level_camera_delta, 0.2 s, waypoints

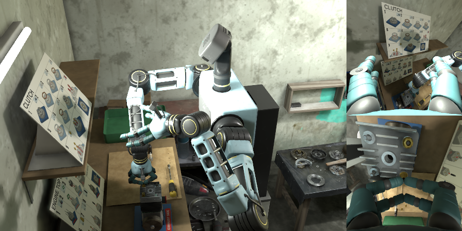R -165 1100 1154, -1 100 9, -98 0 -17, 1, tips 19 -9 108, 19 8 108, -19 5 108, -19 -6 108. L -136 665 954, -82 32 47, 41 -23 88, 112, tips 19 66 131, 19 -66 131, -19 -66 131, -19 66 131. Base. Camera 1305, -2 55 83, 100 3 0

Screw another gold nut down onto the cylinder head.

R514502498501579500499t500507495i500489492m500491493r500509493 L500500500500500500500 B500500500
